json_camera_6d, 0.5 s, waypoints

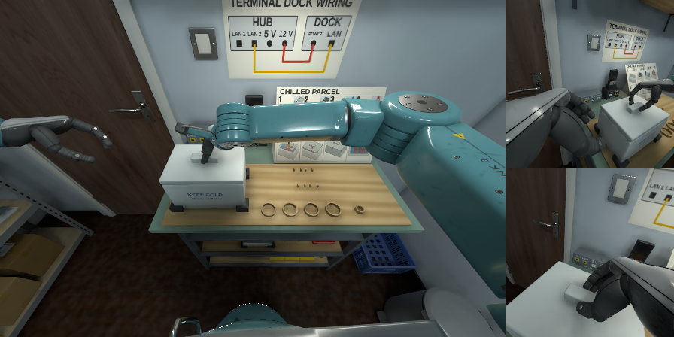R -141 -39 499, -49 61 63, -1 -72 69, 25, tips 15 27 124, 22 67 125, 5 67 125. L -380 -44 410, 70 55 45, -14 73 -67, 39, tips 15 -20 124, 21 -74 125, 4 -74 125. Base. Head -3 47. Camera 524, 0 -68 -73
{"right": {"position": [-0.141, -0.039, 0.499], "rotation": [-0.874, -0.330, -0.357, -0.009, -0.724, 0.690], "gripper": 0.025, "thumb": [0.015, 0.027, 0.124], "index": [0.022, 0.067, 0.125], "middle": [0.005, 0.067, 0.125]}, "left": {"position": [-0.380, -0.044, 0.410], "rotation": [0.702, -0.410, -0.583, -0.136, 0.727, -0.674], "gripper": 0.039, "thumb": [0.015, -0.020, 0.124], "index": [0.021, -0.074, 0.125], "middle": [0.004, -0.074, 0.125]}, "base": [0.000, 0.000, 0.000], "head": [-0.052, 0.820]}

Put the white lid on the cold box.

{"right": {"position": [-0.097, -0.067, 0.438], "rotation": [-0.874, -0.329, -0.358, -0.009, -0.725, 0.688], "gripper": 0.045, "thumb": [0.015, 0.017, 0.124], "index": [0.022, 0.077, 0.125], "middle": [0.005, 0.077, 0.125]}, "left": {"position": [-0.379, -0.045, 0.410], "rotation": [0.702, -0.409, -0.583, -0.136, 0.727, -0.673], "gripper": 0.039, "thumb": [0.015, -0.020, 0.124], "index": [0.021, -0.074, 0.125], "middle": [0.004, -0.074, 0.125]}, "base": [0.000, 0.000, 0.000], "head": [-0.053, 0.820]}
